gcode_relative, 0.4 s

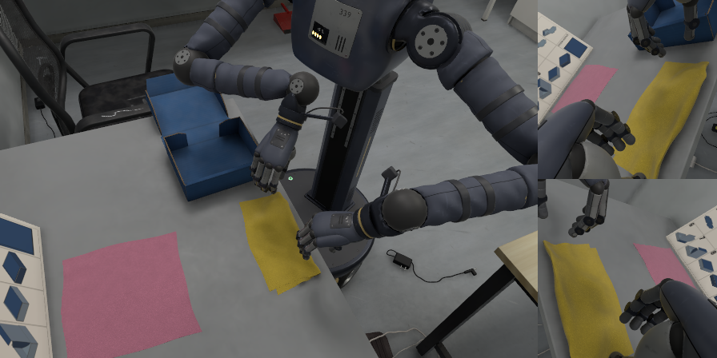R 386 96 897, 6 0 -100, 96 27 6, 34, tips 15 23 124, 21 71 125, 4 71 125, -12 72 122, -27 74 109. L 441 278 893, 3 -4 -100, -51 86 -5, 34, tips 15 -22 124, 21 -71 126, 4 -71 125, -12 -72 122, -28 -74 110. Base. Camera 861 469 1633, -49 -41 -77, -69 72 6

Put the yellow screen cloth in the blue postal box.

T1 G91 G1 X17.7 Y-8.5 Z12.7 A-0.4 B1.5 C11.6 S34.2
T2 G91 G1 X4.5 Y-6.2 Z12.0 A1.2 B0.6 C-10.4 S33.4
